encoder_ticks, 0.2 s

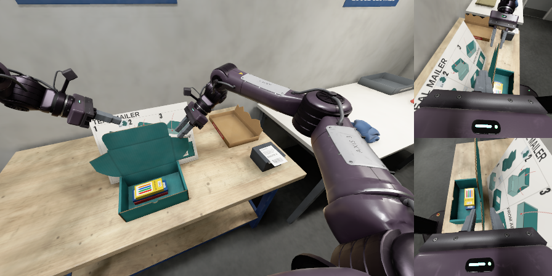R joints 95 36 -92 65 -64 43 -140, 624 -100 238, 0 73 -68, 100 1 0, 32. L joints 96 36 -76 63 -72 34 -131, 646 98 331, 14 -75 -65, -98 -18 0, 0. Torso joints 733. Base. Head -21 41. Camera 139 -31 632, 70 -27 -66, -36 -93 0
3130,2457,1004,2784,1317,2533,456,32,3142,2459,1180,2769,1225,2434,556,0,733,0,0,2048,1810,2516

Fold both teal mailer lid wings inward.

3129,2459,1006,2787,1317,2532,457,32,3140,2459,1172,2771,1238,2435,560,0,734,0,0,2048,1811,2517
